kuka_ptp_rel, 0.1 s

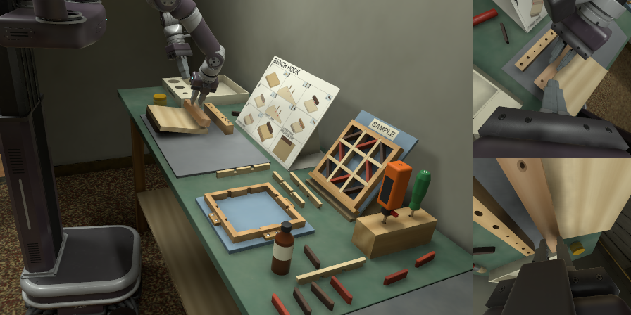R joints -21 77 30 36 -141 -49 -105, 464 75 94, -24 41 -88, -97 -16 19, 20. L joints 9 26 69 74 -88 -27 -141, 426 142 171, 25 -43 -87, -70 -70 14, 0. Torso joints 908. Base. Camera 323 -1449 637, 18 87 -45, 98 -17 6

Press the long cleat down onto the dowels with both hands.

R: PTP_REL {A1 0.92, A2 -3.08, A3 2.97, A4 2.19, A5 2.48, A6 3.29, A7 -0.35}
R: GRIP(0.0)
L: PTP_REL {A1 -1.80, A2 4.31, A3 -1.72, A4 -2.93, A5 0.45, A6 0.76, A7 2.21}
L: GRIP(0.3)
